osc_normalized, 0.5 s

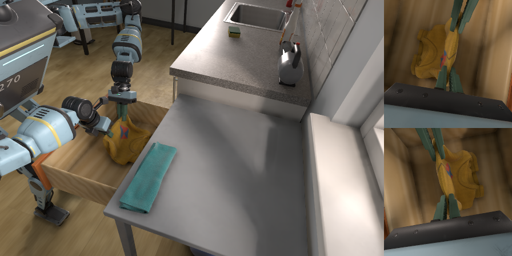R 448 7 745, 13 42 -90, 99 -1 14, 7. L 447 116 746, 12 -43 -90, -99 1 -14, 8. Base. Camera 931 -570 1437, -17 72 -67, 95 30 8

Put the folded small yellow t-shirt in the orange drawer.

[-0.126, 0.005, -0.135, 0.000, 0.085, -0.002, 0.87, -0.125, -0.001, -0.128, 0.000, 0.088, 0.007, 0.86, 0.000, 0.000, 0.000]
